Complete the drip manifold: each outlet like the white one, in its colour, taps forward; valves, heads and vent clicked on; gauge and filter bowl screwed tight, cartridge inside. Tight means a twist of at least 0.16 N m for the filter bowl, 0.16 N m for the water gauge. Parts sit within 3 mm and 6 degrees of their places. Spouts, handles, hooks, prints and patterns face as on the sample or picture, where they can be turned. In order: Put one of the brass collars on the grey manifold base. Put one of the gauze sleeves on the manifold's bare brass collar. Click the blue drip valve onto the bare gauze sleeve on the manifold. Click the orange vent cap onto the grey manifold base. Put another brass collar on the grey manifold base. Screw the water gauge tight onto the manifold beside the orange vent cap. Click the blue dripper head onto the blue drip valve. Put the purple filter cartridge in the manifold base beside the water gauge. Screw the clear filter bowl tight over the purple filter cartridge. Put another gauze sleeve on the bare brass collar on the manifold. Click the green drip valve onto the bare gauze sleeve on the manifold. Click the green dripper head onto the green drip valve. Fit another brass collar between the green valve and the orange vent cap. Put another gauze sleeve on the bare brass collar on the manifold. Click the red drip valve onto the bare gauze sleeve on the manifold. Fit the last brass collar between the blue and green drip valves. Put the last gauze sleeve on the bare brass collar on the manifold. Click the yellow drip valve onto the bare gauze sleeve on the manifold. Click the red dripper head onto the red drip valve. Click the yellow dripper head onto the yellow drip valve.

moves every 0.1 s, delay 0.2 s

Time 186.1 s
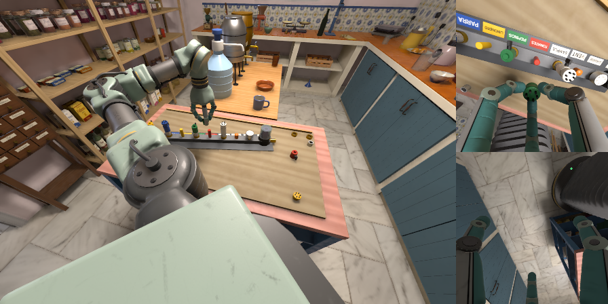C549 R626576194500600500452500588142t500418647i571541647m429541647e601539132 L471598392501600499574500567025t500520646i518490646m481489646e415553350 E561548

L477507511
L490514499
L499513494
L501506495
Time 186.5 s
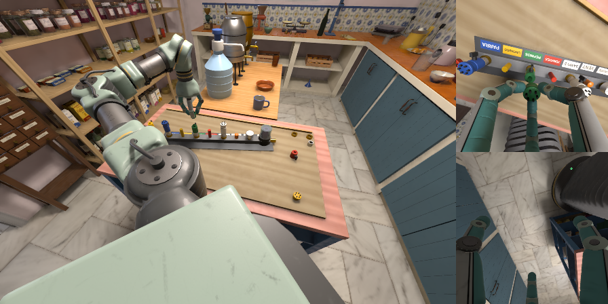C549 R627576194500600500452500588142t500418647i571541647m429541647e601539132 L459599399501600500577500564025t500520646i518490646m481489646e413553347 E561548

hold
hold
hold
hold
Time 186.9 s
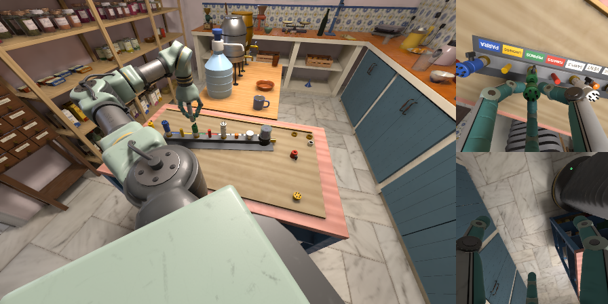C549 R626576194500600500452500588142t500418647i571541647m429541647e601539132 L459602398500600500577500564025t500520646i518490646m481489646e412554347 E561548

hold
hold
hold
L500498498
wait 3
L499503498
L500508498500499500500
L500512498
L500513499
